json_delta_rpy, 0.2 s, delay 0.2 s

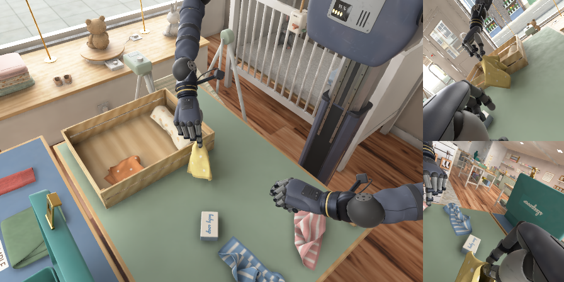R 499 -135 971, 6 39 -92, 64 69 33, 0, tips 14 38 125, 17 51 126, 7 45 63, -10 43 56, -22 42 51. L 426 136 918, 10 -36 -93, -23 90 -38, 30, tips 15 -16 124, 15 -78 125, 7 -44 75, -10 -40 66, -22 -40 59. Base. Camera 872 329 1604, -46 -51 -72, -76 65 3

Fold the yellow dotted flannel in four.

{"right": {"position": {"x": -9.7, "y": 6.7, "z": -6.4}, "rotation": {"roll": -1.8, "pitch": -2.3, "yaw": 0.7}}}
